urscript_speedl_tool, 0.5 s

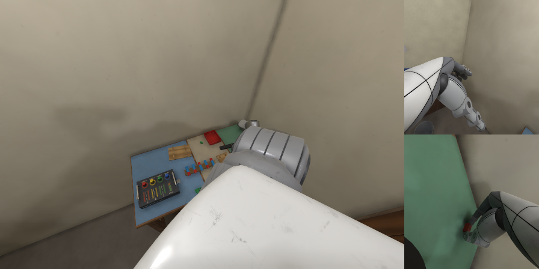R 351 805 795, 43 84 34, -63 0 78, 8, tips 16 33 134, 17 66 135, 7 47 78, -11 43 70. L -417 65 -308, -13 67 73, 99 11 7, 104, tips 9 10 133, 25 -112 135, 7 -113 135, -11 -113 131. Base. Head -58 47. Camera 822, 0 74 68, 100 0 0

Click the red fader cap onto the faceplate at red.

speedl(in_tool([-0.021, 0.001, -0.027, 0.00, 0.00, 0.00]), a=5) # right
rq_move(255) # right
set_thumb([0.002, 0.011, -0.007]) # right
set_index([0.004, -0.011, -0.007]) # right
set_middle([0.000, 0.000, -0.007]) # right
set_ring([0.000, 0.000, -0.008]) # right
speedl(in_tool([0.000, -0.001, 0.000, 0.00, 0.00, 0.00]), a=5) # left
rq_move(0) # left
set_thumb([0.000, 0.000, 0.000]) # left
set_index([0.000, 0.000, 0.000]) # left
set_middle([0.000, 0.000, 0.000]) # left
set_ring([0.000, 0.000, 0.000]) # left
set_base([0.000, 0.000, 0.000])
set_head([0.00, 0.00])
